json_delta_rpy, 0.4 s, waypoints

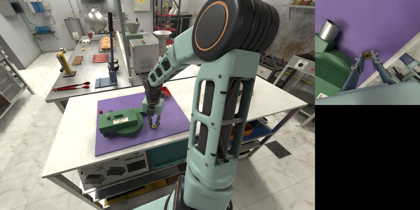R 438 -15 32, 1 0 -100, -57 -82 0, 23. Base. Camera 0 109 588, 71 -24 -66, -31 -95 0

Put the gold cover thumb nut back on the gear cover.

{"arm": {"position": {"x": 11.2, "y": 15.7, "z": 105.9}, "rotation": {"roll": -0.1, "pitch": 0.3, "yaw": 26.5}, "grip": 0.01}, "base": {"forward": -0.2, "left": 0.2, "turn_left": 0.0}}
